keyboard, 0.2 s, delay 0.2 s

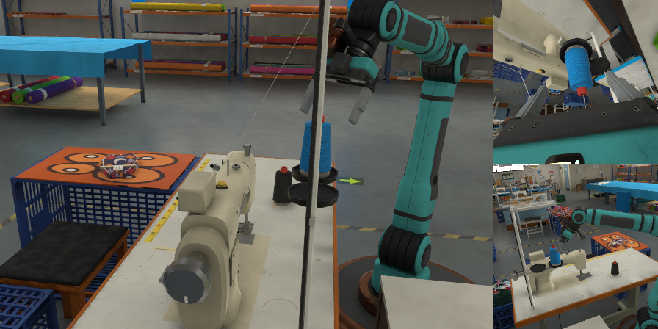R 172 229 970, -41 82 -41, 71 0 -71, 110. Camera 640, 0 33 94, 100 -1 0

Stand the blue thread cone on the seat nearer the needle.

> d4 r8 w5
